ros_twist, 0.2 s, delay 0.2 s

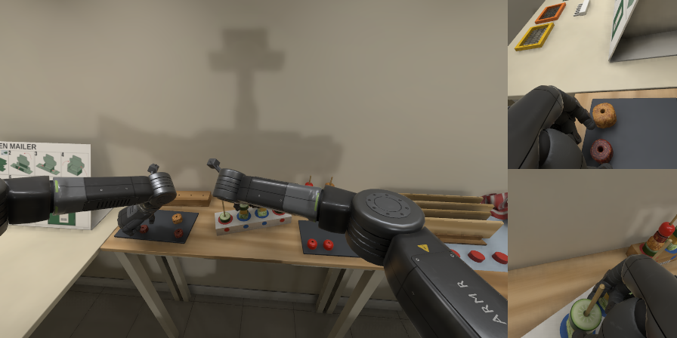R 569 127 92, 22 26 -94, 78 -63 0, 22, tips 16 20 124, 15 69 126, 6 44 68, -10 41 61, -21 40 55. L 469 465 45, 29 18 -94, 52 -86 0, 28, tips 15 -17 124, 15 -76 125, 6 -44 74, -10 -40 66, -22 -39 60. Base. Camera 89 17 548, 83 13 -54, 16 -99 0

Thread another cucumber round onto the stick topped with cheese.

right_twist: {linear: {x: -0.038, y: -0.019, z: 0.064}, angular: {x: 0.00, y: 0.00, z: 0.00}}
right_gripper: {position: 0.026}
right_thumb: {thumb_x: 0.000, thumb_y: -0.013, thumb_z: 0.001}
right_index: {index_x: 0.000, index_y: 0.010, index_z: 0.001}
right_middle: {middle_x: 0.000, middle_y: 0.000, middle_z: 0.000}
right_ring: {ring_x: 0.000, ring_y: 0.000, ring_z: 0.000}
right_little: {little_x: 0.000, little_y: 0.000, little_z: 0.000}
left_twist: {linear: {x: -0.001, y: -0.002, z: -0.017}, angular: {x: 0.00, y: 0.00, z: 0.00}}
left_gripper: {position: 0.017}
left_thumb: {thumb_x: 0.001, thumb_y: -0.017, thumb_z: 0.000}
left_index: {index_x: 0.000, index_y: 0.017, index_z: 0.000}
left_middle: {middle_x: 0.000, middle_y: 0.000, middle_z: 0.000}
left_ring: {ring_x: 0.000, ring_y: 0.000, ring_z: 0.000}
left_little: {little_x: 0.000, little_y: 0.000, little_z: 0.000}
cmd_vel: {linear: {x: 0.000, y: 0.000}, angular: {z: 0.00}}
